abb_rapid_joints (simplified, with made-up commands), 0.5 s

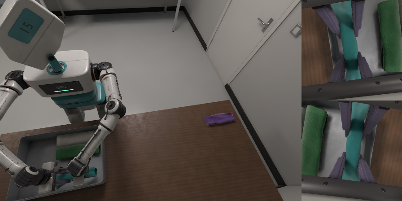R joints 97 15 -105 62 112 -72 -47, 578 -45 914, 0 24 -97, 100 0 0, 33. L joints 101 11 -113 60 120 -68 -49, 577 28 913, 0 -24 -97, -100 0 0, 31. Torso joints 348. Base. Camera 715 345 1888, -49 16 -86, 20 98 6
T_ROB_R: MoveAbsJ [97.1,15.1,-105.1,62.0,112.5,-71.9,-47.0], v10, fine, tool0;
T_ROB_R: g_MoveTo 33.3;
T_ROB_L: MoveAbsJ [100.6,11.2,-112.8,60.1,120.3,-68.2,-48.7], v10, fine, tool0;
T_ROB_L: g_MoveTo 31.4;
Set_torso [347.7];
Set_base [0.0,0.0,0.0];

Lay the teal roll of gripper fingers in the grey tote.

T_ROB_R: MoveAbsJ [94.2,16.7,-105.8,66.3,110.4,-69.1,-44.5], v80, fine, tool0;
T_ROB_R: g_MoveTo 23.8;
T_ROB_L: MoveAbsJ [98.1,13.0,-113.5,64.9,117.8,-64.6,-45.9], v80, fine, tool0;
T_ROB_L: g_MoveTo 22.1;
Set_base [0.1,0.0,0.0];
